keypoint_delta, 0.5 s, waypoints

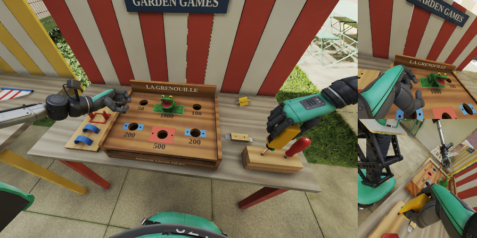R 320 360 244, 0 100 0, -100 0 -1, 33, tips 27 24 124, 20 74 126, 3 70 125, -13 63 121, -28 66 109. L -198 381 401, 82 57 3, 3 1 -100, 10, tips 17 -29 106, 18 -65 108, 6 -44 74, -10 -40 66, -22 -40 59. Base. Head 8 45. Camera 1334, -1 76 65, 100 1 0

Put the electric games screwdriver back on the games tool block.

R497532496488500502518501503t495540483i500472492m501487495r500499500l500500500 L500500500500500504500500495t500500500i500500500m500500500r500500500l500500500 B500500500 E500499
